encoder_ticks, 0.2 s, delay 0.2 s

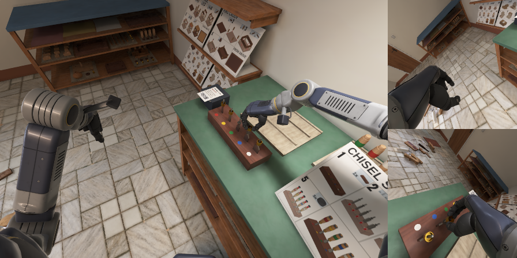R joints 43 89 -110 65 130 -44 -56, 594 -197 145, 1 1 -100, 51 86 2, 12, tips 14 34 124, 23 60 125, 6 61 125, -10 43 56, -22 42 51. L joints 53 42 -47 118 18 -110 33, 460 309 243, 0 0 -100, -91 -42 0, 17, tips 15 -25 125, 15 -69 126, 6 -43 74, -10 -41 66, -21 -39 59. Torso joints 611. Base. Camera 111 3 688, 65 3 -76, 4 -100 0
2534,3057,794,2793,3525,1548,1412,12,14,34,124,23,60,125,6,61,125,-10,43,56,-22,42,51,2650,2521,1508,3390,2252,800,2424,17,15,-25,125,15,-69,126,6,-43,74,-10,-41,66,-21,-39,59,611,0,0,2048

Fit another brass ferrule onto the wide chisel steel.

2527,3033,775,2777,3534,1567,1387,16,14,31,124,23,62,125,6,64,125,-10,43,56,-21,41,51,2650,2521,1508,3391,2252,800,2424,17,15,-24,124,15,-70,125,6,-43,74,-10,-41,66,-21,-39,59,611,0,0,2048
